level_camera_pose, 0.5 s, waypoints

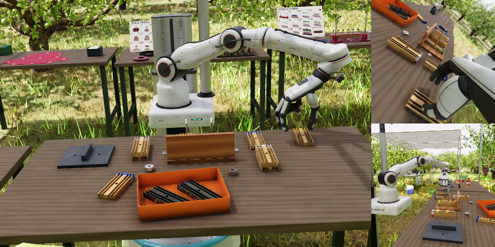R 399 595 1558, -1 100 -1, -100 -1 5, 70, tips 21 21 176, 34 112 178, 9 112 178, -14 57 94, -30 56 84. Base. Camera 667, -2 34 94, 100 5 0
R600649640499600499400499505070t500500500i500500500m500500500r500500500l500500500 B500500500

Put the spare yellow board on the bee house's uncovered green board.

R607652647500600500401500511070r500499500
